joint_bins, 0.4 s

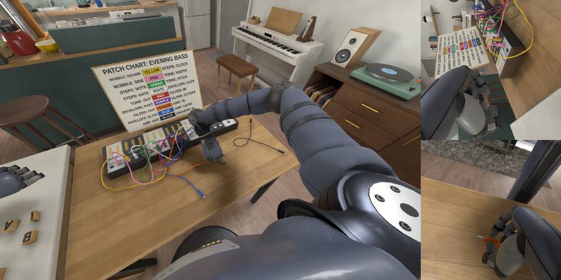R joints 84 28 -113 84 -68 97 67, 420 -207 44, -4 -34 -94, -99 12 0, 0, tips 18 35 106, 19 56 107, 7 45 62, -10 42 56, -22 41 51. L joints 2 102 -27 105 -18 24 42, 507 439 175, 70 12 -71, -18 98 -1, 11, tips 17 -28 106, 17 -65 108, 6 -44 74, -10 -40 66, -22 -40 60. Torso joints 660. Base. Camera 121 -28 606, 58 -24 -78, -38 -93 0

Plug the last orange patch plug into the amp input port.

131 183 160 137 156 104 95 1 129 128 127 128 127 128 128 128 128 128 128 128 128 129 128 127 127 129 127 128 129 128 30 128 128 128 128 128 128 128 128 128 128 128 128 128 128 128 128 128 128 128
